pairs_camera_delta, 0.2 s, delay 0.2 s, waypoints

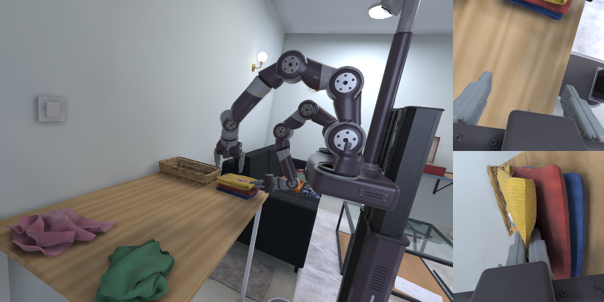R 146 187 1235, -91 9 41, 13 99 7, 8. L 12 66 937, 0 80 60, 94 20 -27, 94. Base. Camera 463, 14 -97 -19

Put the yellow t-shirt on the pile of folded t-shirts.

R: position x=+13 y=+6 z=-5 rotation rx=-0.1 ry=+0.3 rz=+0.1 grip=-1 | L: position x=+0 y=+0 z=+0 rotation rx=-0.1 ry=+0.0 rz=+0.0 | base forward=+0 left=+0 turn_left=+0.0
